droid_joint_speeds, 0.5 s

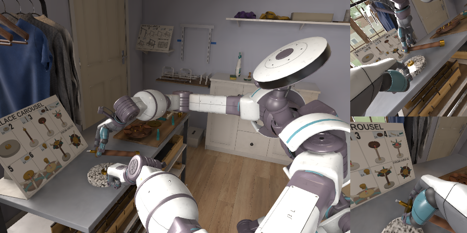R joints 114 37 -74 101 48 -97 128, 868 -119 897, 29 35 -89, 47 -86 -18, 25, tips 21 27 153, 22 88 155, 9 55 79. L joints 108 53 -80 118 51 -47 38, 743 68 830, 20 -16 -97, -77 59 -26, 0, tips 45 -96 117, 40 -136 150, 7 -49 81. Torso joints 289. Base. Camera 538 864 1469, 0 -93 -37, -100 -1 4

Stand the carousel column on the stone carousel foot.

[0.15, 0.06, 0.02, 0.16, 0.04, -0.20, -0.11, 0.92, 0.000, 0.000, 0.000, 0.000, 0.000, 0.000, 0.000, 0.000, 0.000, 0.00, 0.00, 0.00, 0.00, 0.00, 0.00, 0.00, 1.00, 0.000, 0.000, 0.000, 0.002, -0.002, -0.001, 0.000, 0.000, 0.000, -0.001, 0.000, 0.000, 0.000]
